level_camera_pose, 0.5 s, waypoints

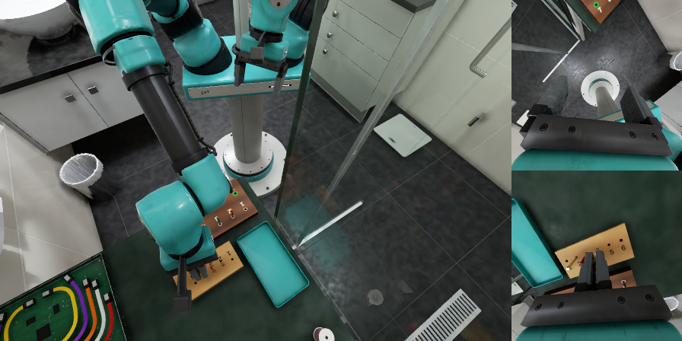R -118 555 84, 11 95 -30, -94 0 -35, 4. L 6 403 474, -16 94 -30, -92 -3 39, 86. Camera 630, 0 86 51, 100 0 0
R470639271511595470406500465004 L501601369484594470408497539086

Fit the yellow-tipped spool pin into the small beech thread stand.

R470642271511595470406500465000
